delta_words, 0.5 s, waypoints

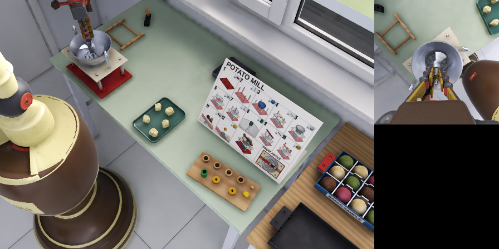R -402 1025 1067, -1 100 0, 21 0 -98, 11. Base. Camera 1254, 0 85 53, 100 0 0

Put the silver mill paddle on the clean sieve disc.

R right 1 down 5 near 1 close 5 B500500500
